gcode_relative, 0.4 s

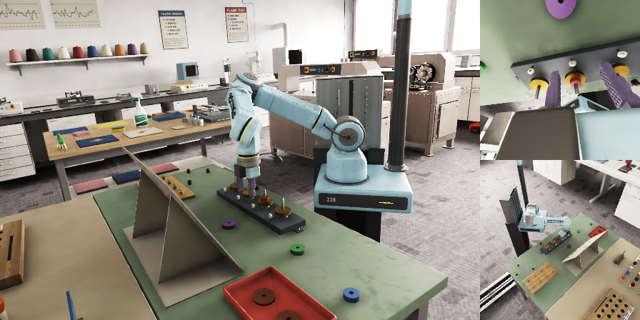R 436 -264 95, 0 0 -100, -64 -76 0, 54. Base. Camera 1317 25 481, -90 -32 -29, -31 95 -8

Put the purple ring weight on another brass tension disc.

G91 G1 X49.1 Y-31.5 Z-44.7
